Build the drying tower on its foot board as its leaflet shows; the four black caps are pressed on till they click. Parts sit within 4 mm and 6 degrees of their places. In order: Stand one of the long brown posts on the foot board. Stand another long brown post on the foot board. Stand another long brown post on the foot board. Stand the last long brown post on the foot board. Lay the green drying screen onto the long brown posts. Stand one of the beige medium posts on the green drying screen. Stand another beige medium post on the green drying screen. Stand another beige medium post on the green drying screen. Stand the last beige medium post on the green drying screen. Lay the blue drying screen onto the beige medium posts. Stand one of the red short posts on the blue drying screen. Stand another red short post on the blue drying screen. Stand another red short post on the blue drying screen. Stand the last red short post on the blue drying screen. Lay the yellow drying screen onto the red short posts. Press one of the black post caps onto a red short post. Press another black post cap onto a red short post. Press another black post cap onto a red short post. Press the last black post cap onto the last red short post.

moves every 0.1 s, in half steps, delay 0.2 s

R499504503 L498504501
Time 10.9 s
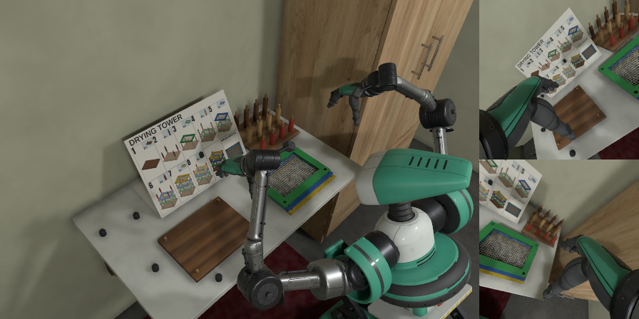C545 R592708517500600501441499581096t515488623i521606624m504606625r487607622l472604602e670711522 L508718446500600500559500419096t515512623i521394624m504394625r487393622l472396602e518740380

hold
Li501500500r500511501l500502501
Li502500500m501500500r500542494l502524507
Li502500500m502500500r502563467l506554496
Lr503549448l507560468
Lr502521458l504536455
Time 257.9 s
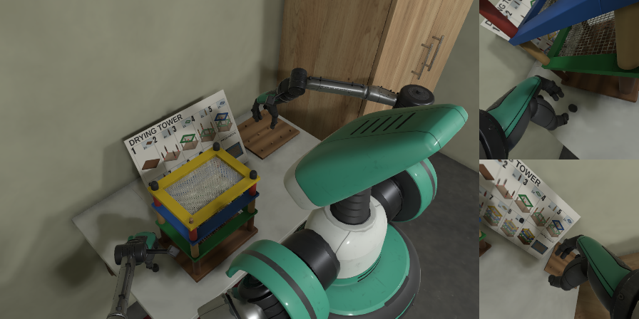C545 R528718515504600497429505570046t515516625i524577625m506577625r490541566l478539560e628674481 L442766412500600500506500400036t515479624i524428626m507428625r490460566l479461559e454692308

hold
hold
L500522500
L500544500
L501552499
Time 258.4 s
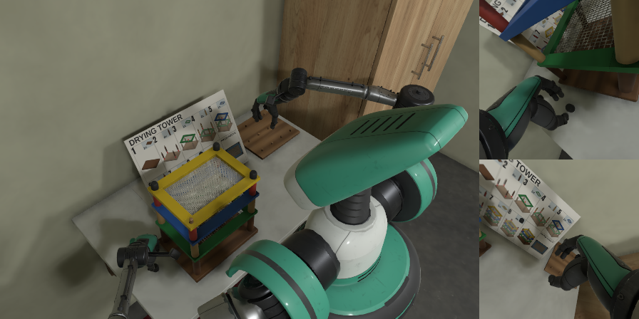C545 R528718515503600497429505570046t515516625i524577625m506577625r490541566l478539560e628674481 L442769413500600500506500400036t515479624i524428626m507428625r490460566l479461559e454693310

L500544500
L500528500
hold
hold
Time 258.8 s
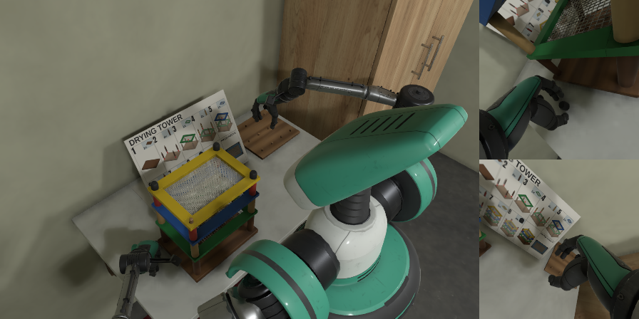C545 R528718515504600497429505570046t515516625i524577625m506577625r490541566l478539560e628674481 L442777412500600500506500400036t515479624i524428626m507428625r490460566l479461559e454697312

hold
Lt500495501i500507500m500506500
Lt500490501i500513500m500512500
Lt500488500i499507500m500511500
Lt500494499i499506499
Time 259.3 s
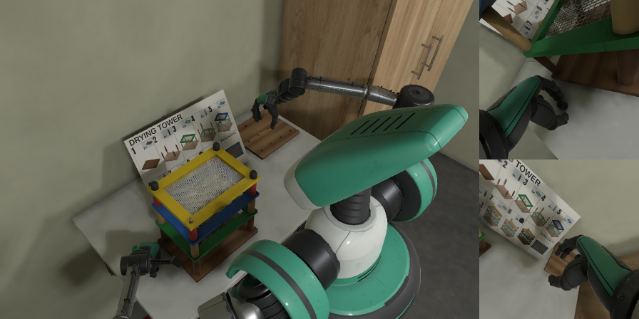C545 R528718515504600497429505570046t515516625i524577625m506577625r490541566l478539560e628674481 L442779413500600500506500400033t515478624i524430626m507429626r490460566l479461559e454697312

Lt500499499m500501499
Lt500494498i500506499m499503498l500500499
Lt501487496i499507498m499506497r500500497l500500497
Lt501485496i499507498l501500497
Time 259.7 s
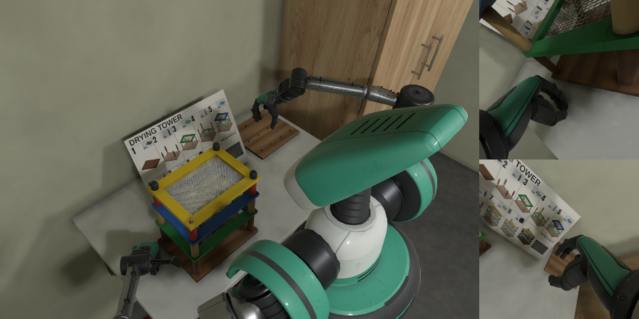C545 R528718515504600497429505570046t515516625i524577625m506577625r490541566l478539560e628674481 L442779413500600500506500400017t515470625i524438626m507439626r490460566l479461559e454697312

L500490500t501489497i499506498m500504498r500500497
L499470499m500504499r500500497l501499498
L497444497l501499498
L494422495r500500497l500500498
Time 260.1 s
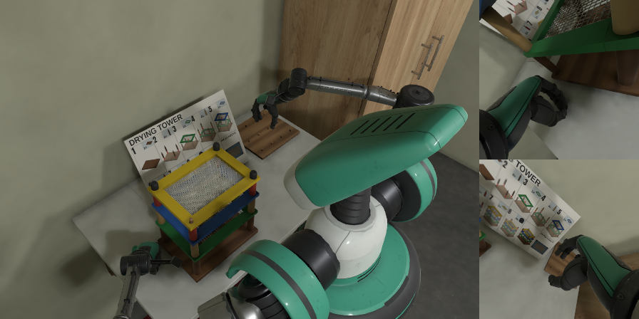C545 R528718515504600497429505570046t515516625i524577625m506577625r490541566l478539560e628674481 L442778413500600500506500400014t515469624i524440626m506440625r490460563l479461556e454697312

L493406493t501489497r500499497l500500498
L494396495t502487497i498507498m500505498l500500498
L496392496t502486496i498508497m500506497r500499498l500499498
L496390496t502485495i498509497r500499498
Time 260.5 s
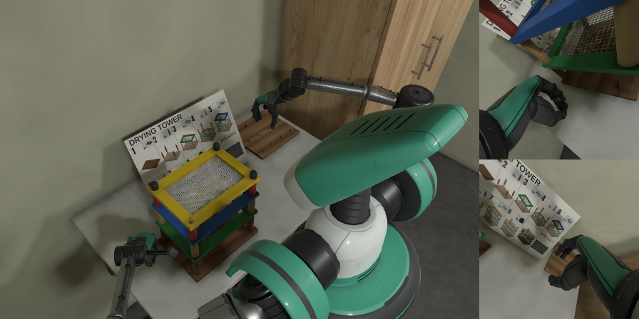C545 R528718515504600497429505570046t515516625i524577625m506577625r490541566l478539560e628674481 L441762412499600500506500400014t515469624i524440626m506440625r490460559l479460554e454691307

L496390496l500499499
L496390496r500499499l500499499
L496392496
L493392496e497472500
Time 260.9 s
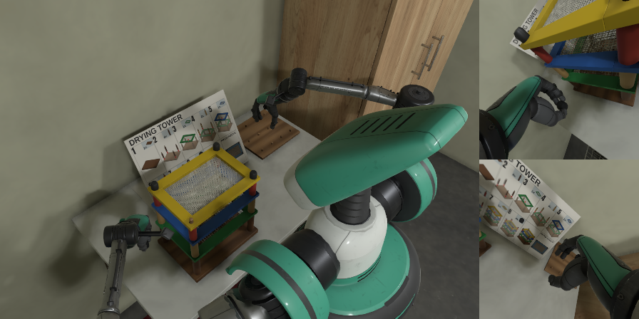C545 R528718515504600497429505570046t515516625i524577625m506577625r490541566l478539560e628674481 L440739410499600500506500400014t515468624i524439626m506440625r490459557l478459552e455684303

L503392497499502499500r499499499
L518396495499506499500
L544412494499516499500
L570432494500528500500
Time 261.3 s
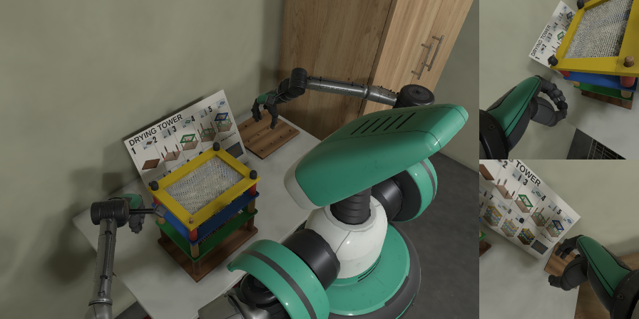C545 R528718515503600497429505570046t515516625i524577625m506577625r490541566l478539560e628674481 L440716409499600500505500400014t515468624i524439626m506440625r490458556l478458551e455679303

L590454493500534500500
L599468492499536499500
L597476494499536499500
L593482495499536499500
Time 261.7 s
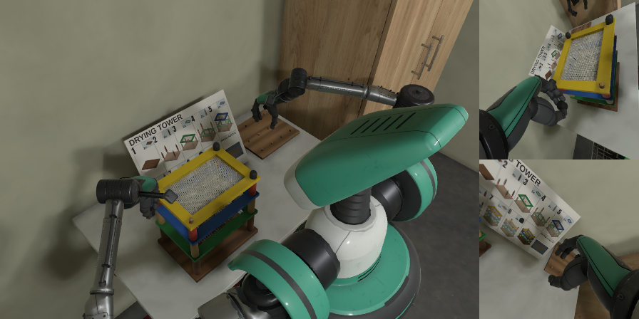C545 R528718515504600497429505570046t515516625i524577625m506577625r490541566l478539560e628674481 L453700409499600500488500401014t515468624i524439626m506440625r490457556l478458551e454677304

L576498496500530497500
L552520496500520497500t501486496r500499500
L530528497501510499500
L511518499500504500500t500490498i499507498m500503499
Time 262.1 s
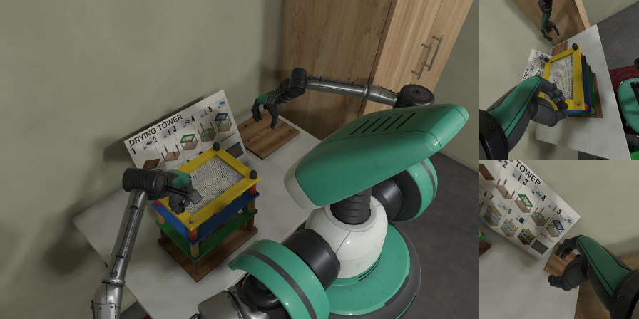C545 R528718515504600497429505570046t515516625i524577625m506577625r490541566l478539560e628674481 L472696408499600500465500406014t515468624i524439626m506440625r490457556l478458551e452677307

hold
Lt500490497
Li499506498
L500508500t501491497
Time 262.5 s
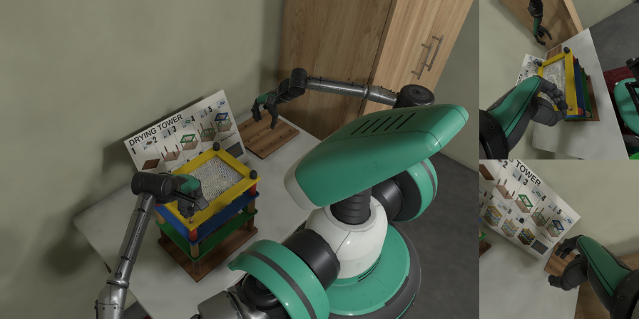C545 R528718515504600497429505570046t515516625i524577625m506577625r490541566l478539560e628674481 L475699408500600500460500408014t514469624i524440626m506440625r490457556l478458551e452678308

L501518501
L501526501t501490497
L501526501
L501524501
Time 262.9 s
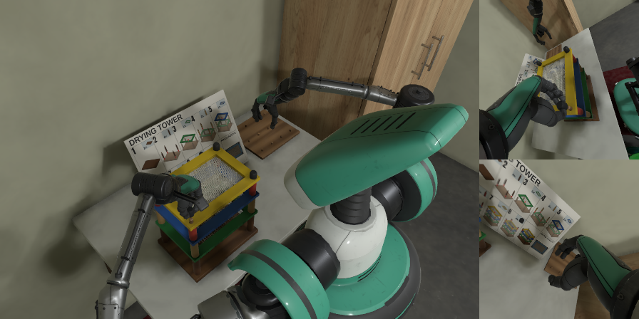C545 R528718515503600497429505570046t515516625i524577625m506577625r490541566l478539560e628674481 L475701408500600500460500408014t514469624i524440625m506440625r490457556l478458551e452678307

L500522500e501496496
L500520500e501494496
L500520500
L500516500
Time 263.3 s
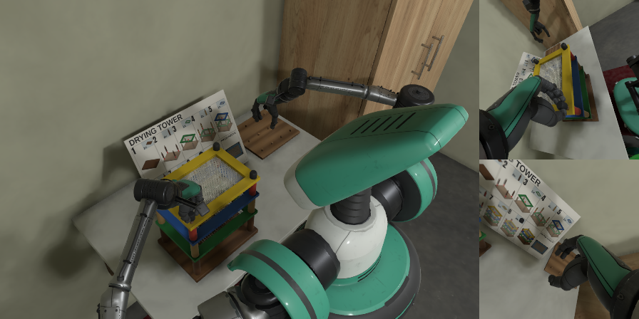C545 R528718515503600497429505570046t515516625i524577625m506577625r490541566l478539560e628674481 L476706409500600500460500408014t514469624i524440625m506440625r490457556l478458551e453678306

L501510499
hold
L500502500
hold
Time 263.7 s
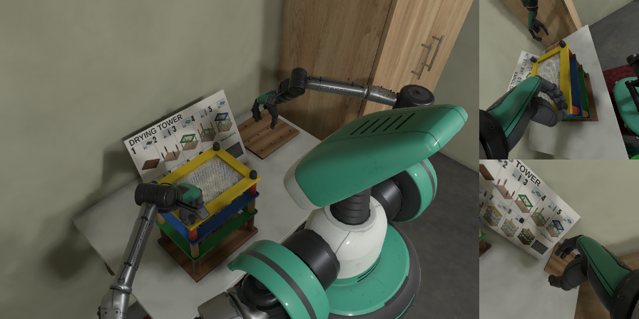C545 R528718515503600497429505570046t515516625i524577625m506577625r490541566l478539560e628674481 L476708408500600500460500408014t514469624i524440625m506440625r490457556l478458551e453678306

Lt503484495i498509497m500506497
Lt503479493i498511496m499509496
L500506500i498512496
L500514500t503479493
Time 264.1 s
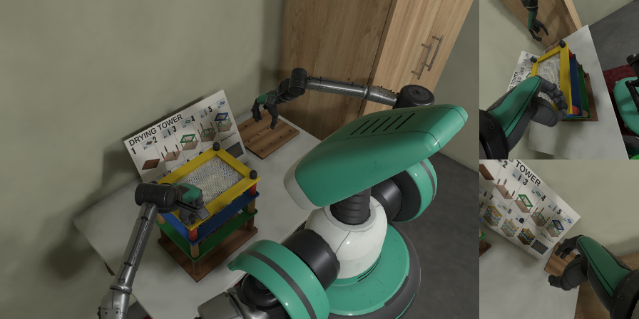C545 R528718515504600497429505570046t515516625i524577625m506577625r490541566l478539560e628674481 L476708408500600500460500408014t514468624i524440625m506440625r490457556l478458551e453678306

L500518500
L500522500t503477491i497513495m500509496
L500524500t504474490i497514494m500510496
L499524499t504471489i497515494m500511496
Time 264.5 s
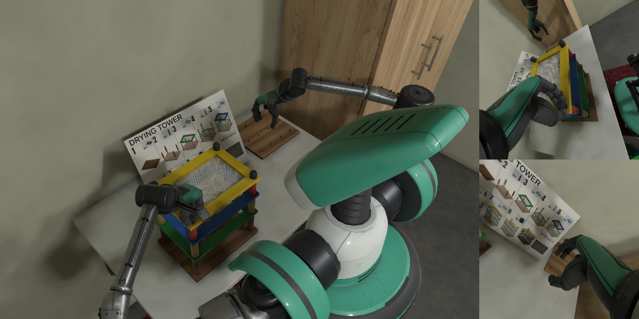C545 R529718515503600497429505570046t515516625i524577625m506577625r490541566l478539560e628674481 L476709408500600500460500408012t514468624i524441625m505441624r490457556l478458551e453678305

Lt504469487m500513494
hold
L499520499t504470487
L499512499t504470488m499512495
L500506500
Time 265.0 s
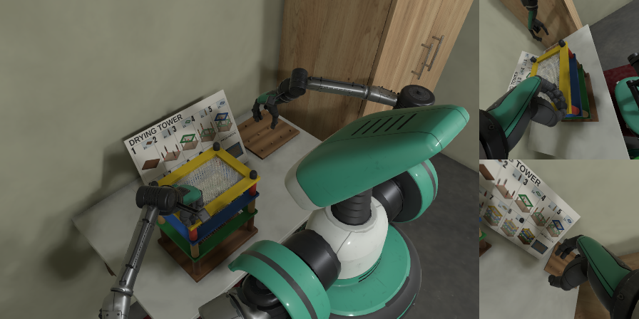C545 R529718515503600497429505570046t515516625i524577625m506577625r490541566l478539560e628674481 L476710408499600501460501408012t514468624i523441625m506442624r490457556l478458551e453679305

L499500501t504472489i498514495m500511495
L499496501t505473489i498513495
L500494500t504475490
L500492500t502482494i498509497m500507497
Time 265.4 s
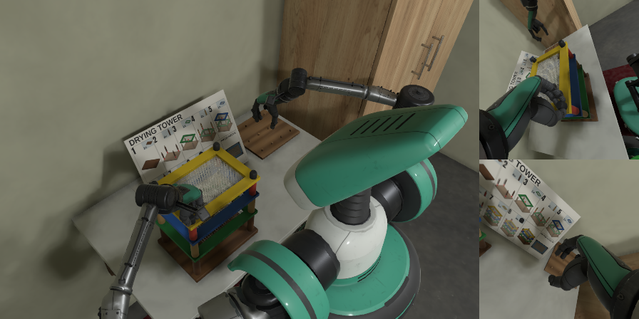C545 R528718515504600497429505570046t515516625i524577625m506577625r490541566l478539560e628674481 L476709409500600500460500408012t514468624i524441625m505441624r490457556l478458551e453679306

L501492499t502484495m500506497
Lt502485495i498508497
hold
hold
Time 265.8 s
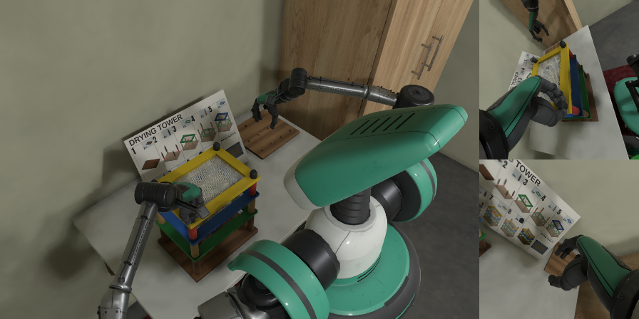C545 R528718515503600497429505570046t515516625i524577625m506577625r490541566l478539560e628674481 L476707409500600500460500408013t515468624i524440625m506441625r490457556l478458551e453678306

Lt502483495i498510497m500508497
Lt502481494i498511497
L500504500i498511496m499509496
L500508500
L500510500t501482494m499508496
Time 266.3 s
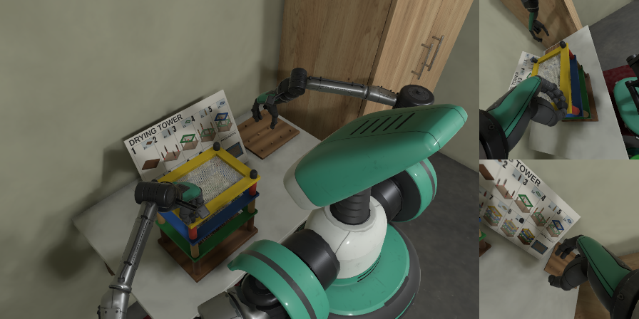C545 R528718515504600497429505570046t515516625i524577625m506577625r490541566l478539560e628674481 L476707408500600500460500408013t515468624i525440626m507441625r490457556l478458551e453678306

L499512499i497509497m500507497
L500510500t501483494
L500506500i498509497
hold
